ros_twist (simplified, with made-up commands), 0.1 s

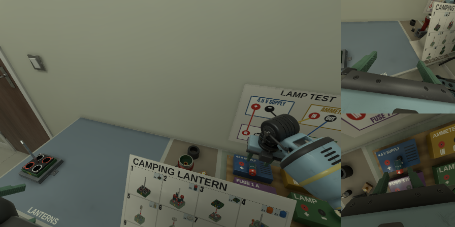R 607 -171 126, 23 -3 -97, -10 -100 1, 50. L 201 447 199, 76 -37 -53, -45 -89 -4, 110. Base. Camera 134 27 628, 77 25 -58, 31 -95 0

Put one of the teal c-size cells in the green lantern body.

right_twist: {linear: {x: 0.017, y: -0.016, z: -0.105}, angular: {x: 0.00, y: 0.00, z: 0.00}}
right_gripper: {position: 0.050}
left_twist: {linear: {x: 0.000, y: 0.000, z: 0.000}, angular: {x: 0.00, y: 0.00, z: 0.00}}
left_gripper: {position: 0.110}
cmd_vel: {linear: {x: 0.000, y: 0.000}, angular: {z: 0.00}}
